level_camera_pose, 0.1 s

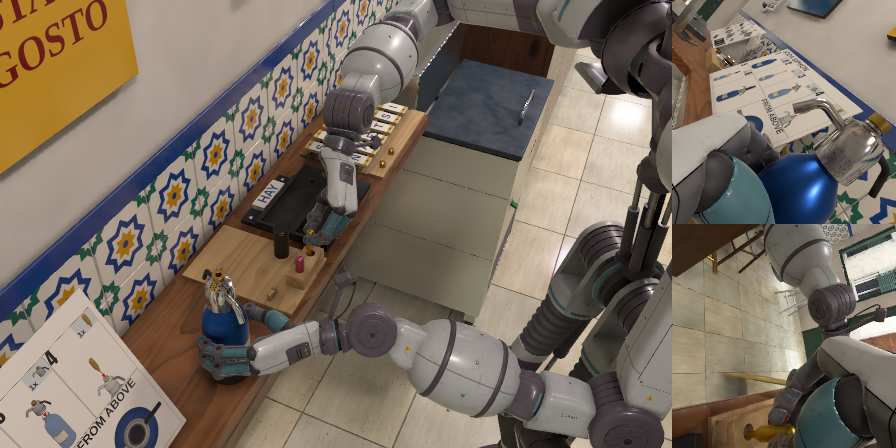R -18 926 998, -53 84 -15, 30 1 -95, 10, tips 22 41 153, 34 71 155, 9 73 155. L -164 911 735, -85 20 49, 51 1 86, 69, tips 22 -12 153, 29 -101 154, 6 -103 154. Base. Camera 1021, 2 67 74, 100 -3 0
R496732500447584485530501405010t500500500i500500500m500500500 L459728434415520549551501586069t500500500i500500500m500500500 B500500500

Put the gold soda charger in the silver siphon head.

R496729500448584485530501405000t500505499i499499499m500497498 L459728434415520550551501586054t502474498i500516498m500510498
